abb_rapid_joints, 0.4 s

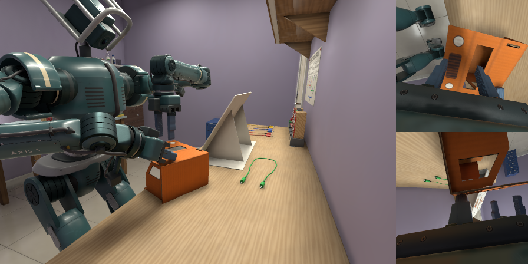R joints 55 65 -62 115 117 -40 130, 444 -117 117, 23 86 -45, -97 24 -3, 0. L joints 97 16 -85 108 -83 93 -20, 361 -12 144, 4 -3 -100, 92 -39 5, 54. Torso joints 370. Base. Camera 719 -582 303, -39 90 -22, 92 40 2
T_ROB_R: MoveAbsJ [54.5,64.6,-62.1,115.0,116.8,-39.7,129.9], vmax, fine, tool0;
T_ROB_R: g_MoveTo 0.0;
T_ROB_L: MoveAbsJ [97.1,15.6,-84.8,108.3,-83.4,93.1,-20.0], vmax, fine, tool0;
T_ROB_L: g_MoveTo 54.1;
Set_torso [370.2];
Set_base [0.0,0.0,0.0];

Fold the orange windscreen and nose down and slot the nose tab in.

T_ROB_R: MoveAbsJ [55.3,64.3,-62.6,115.0,115.1,-40.3,130.3], vmax, fine, tool0;
T_ROB_R: g_MoveTo 0.5;
T_ROB_L: MoveAbsJ [94.5,15.8,-89.5,108.8,-87.1,88.8,-20.6], vmax, fine, tool0;
T_ROB_L: g_MoveTo 43.1;
Set_torso [363.6];
Set_base [0.0,-0.1,0.0];
